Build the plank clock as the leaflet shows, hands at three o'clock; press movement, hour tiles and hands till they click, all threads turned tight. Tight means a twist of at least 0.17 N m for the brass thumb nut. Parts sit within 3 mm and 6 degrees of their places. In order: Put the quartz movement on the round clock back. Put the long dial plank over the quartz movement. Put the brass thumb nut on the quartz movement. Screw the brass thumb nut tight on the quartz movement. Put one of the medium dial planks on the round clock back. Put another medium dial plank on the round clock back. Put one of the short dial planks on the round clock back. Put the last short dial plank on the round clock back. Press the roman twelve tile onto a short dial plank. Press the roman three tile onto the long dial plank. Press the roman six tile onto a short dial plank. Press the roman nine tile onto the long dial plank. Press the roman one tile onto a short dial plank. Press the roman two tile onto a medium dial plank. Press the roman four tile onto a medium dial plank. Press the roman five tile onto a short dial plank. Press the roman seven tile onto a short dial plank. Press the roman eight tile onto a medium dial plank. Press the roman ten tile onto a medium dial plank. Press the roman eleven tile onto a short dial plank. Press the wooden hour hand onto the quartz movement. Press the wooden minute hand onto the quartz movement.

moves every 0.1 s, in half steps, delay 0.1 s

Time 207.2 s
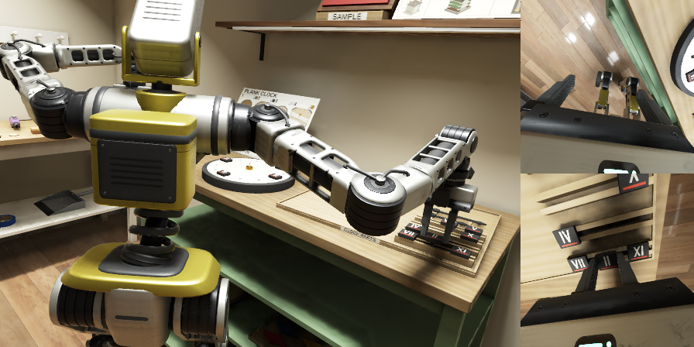C518 R606589435500600500578500438035e554554389 L413563525500600500600500500110e347519497

R468444551e509418496
R448470575500502500500e515448507
R440490588e525478519
R439498592502502500500e529482526
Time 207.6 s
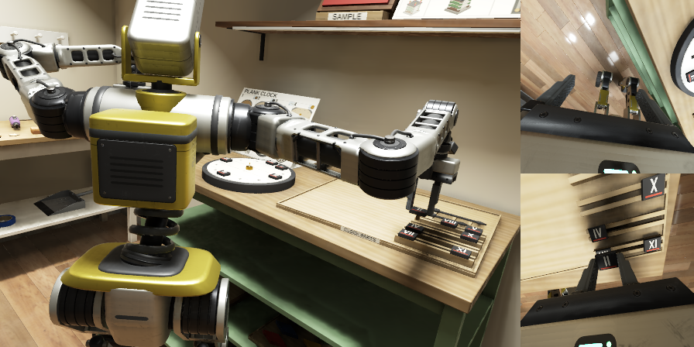C518 R596581449501600499578499437035e558542391 L413564525500600500600500500110e347519497

R439500592e534470533
R437500592502502500500
R437502592
R439500592500502502500
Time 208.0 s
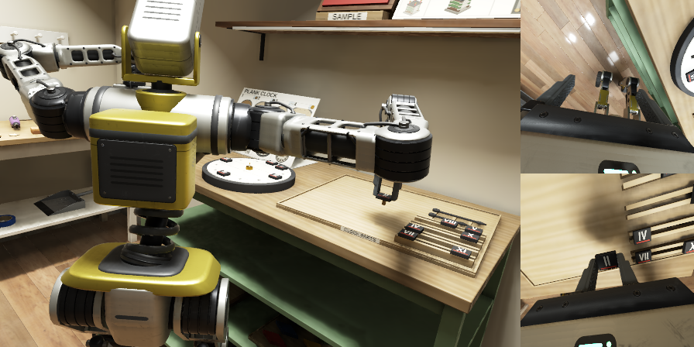C518 R583581469501600500577500436035e566537400 L413563525500600500600500500110e347519497

R439500592500502502500e553496574
R439500592502502500500e550506585
R437500590502502500500
R439500590
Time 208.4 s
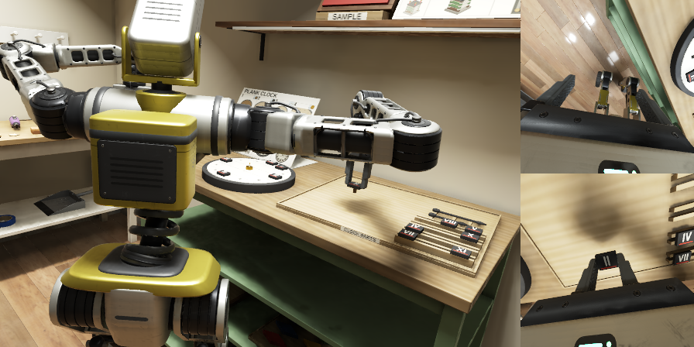C518 R570581489500600500576500435035e577537418 L413563525500600500600500500110e347519497

R439500592500502500500
R439500592500504500500
R437500590
R439500590502502500500
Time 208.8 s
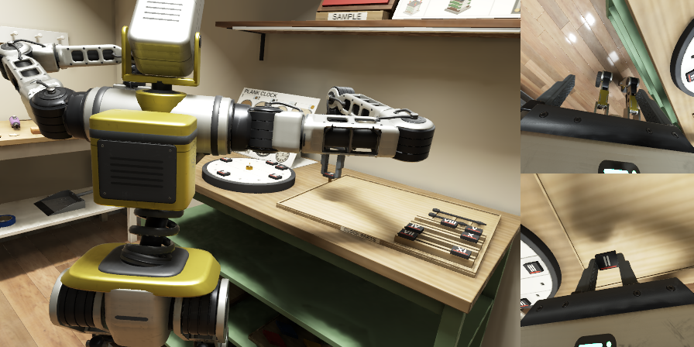C518 R554581511500600500575500434035e583539443 L413563525500600500600500500110e347519497

R439502592
R439500592500502500500e485510617 Le500500500
R437500592
R439498590502502500500
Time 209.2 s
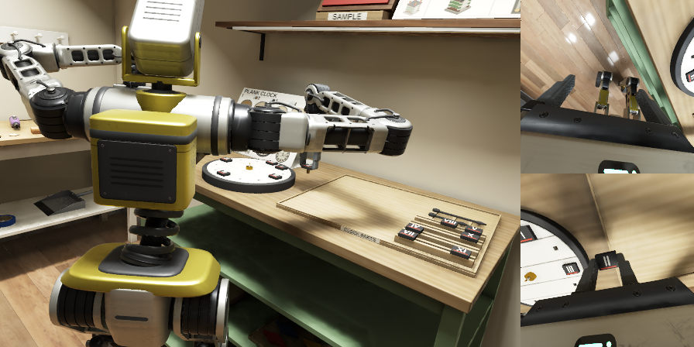C518 R541581530500600499574499433035e580542469 L413563525500600500600500500110e347519497

R440502588502502500500
R445504583502502500500
R457518565
R471530543
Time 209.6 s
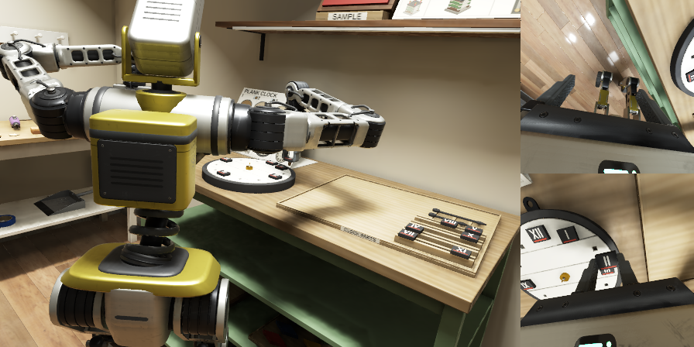C518 R530584546500600500573500432035e571543487 L413563525500600500600500500110e347519497

R486532522
R494524509
R500514502
hold
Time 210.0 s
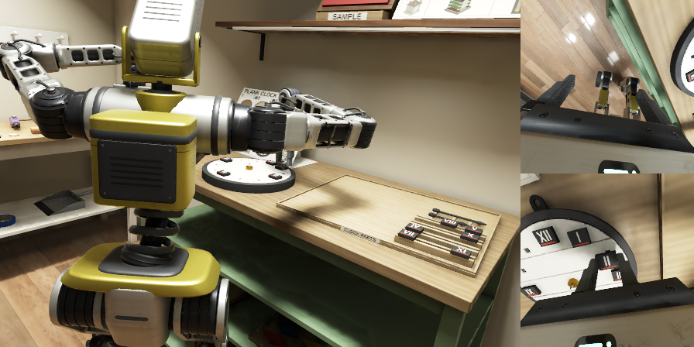C518 R529588548500600500573500432035e569545490 L413563525500600500600500500110e347519497

hold
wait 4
R500510500
R502520500
R502526498
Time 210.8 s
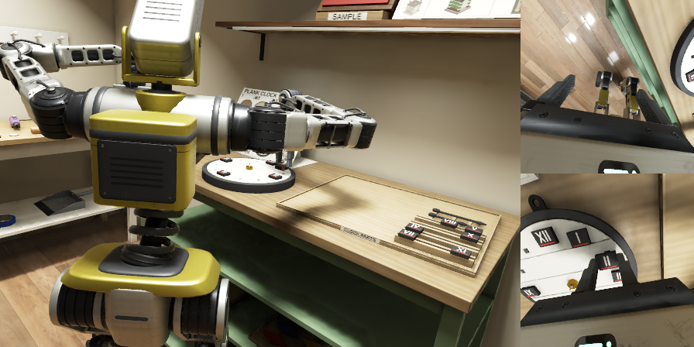C518 R529590548500600500573500432035e570546489 L413563525500600500600500500110e347519497

R500528498
R500530500
R500530500
R500524500
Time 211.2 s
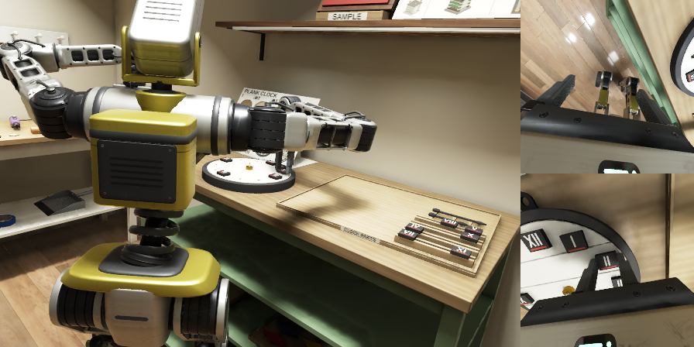C518 R529594548500600500573500432035e570547489 L413563525500600500600500500110e347519497

R500532500
hold
hold
R500522500
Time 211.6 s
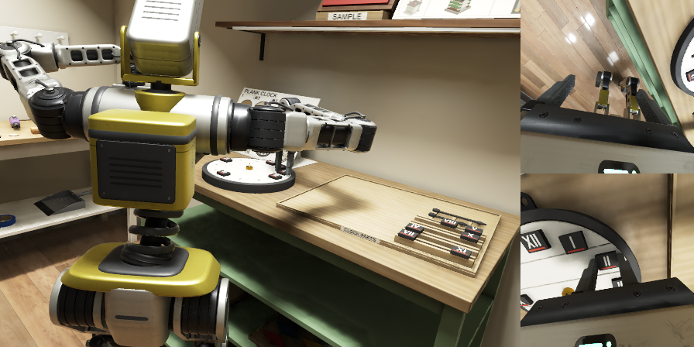C518 R529595548500600501573501432035e570548489 L413563524500600500600500500110e347519497

R500516500
R500508500
R500504500
hold
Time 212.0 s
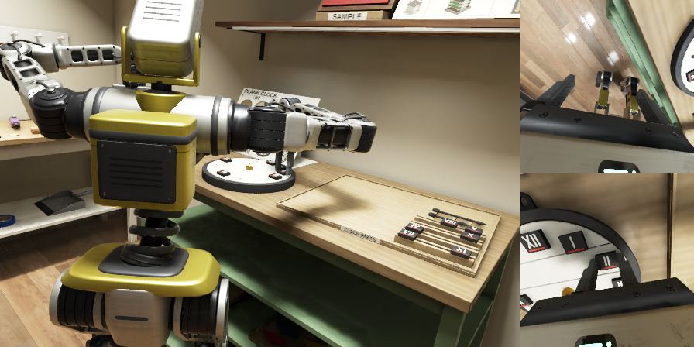C518 R529595548500600501573500432035e570548489 L413563525500600500600500500110e347519497

R500502500
hold
hold
R500500500
R500498500
R500496500
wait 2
R500496500498500500512
hold
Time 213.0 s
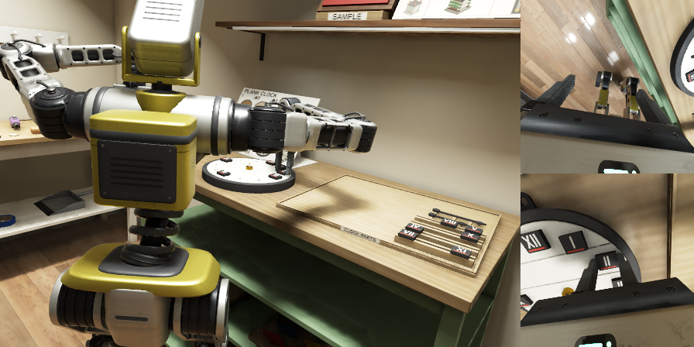C518 R529595548500600500573500432046e570547489 L413563525500600500600500500110e347519497

hold
hold
R500494500
R500482500
R509470487
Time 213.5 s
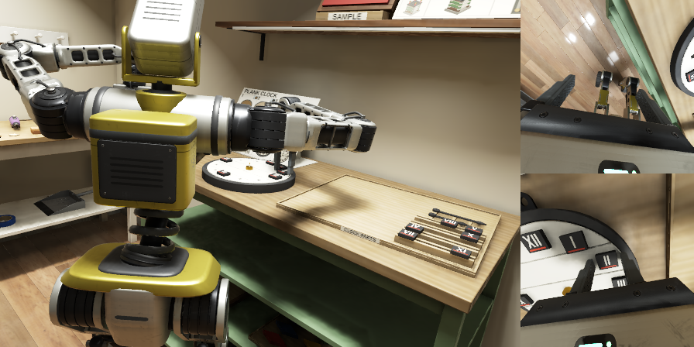C518 R529592548500600500573500432047e570547489 L413563525500600500600500500110e347519497

R525462466
R546466442
R559482426500498500500
R565496417
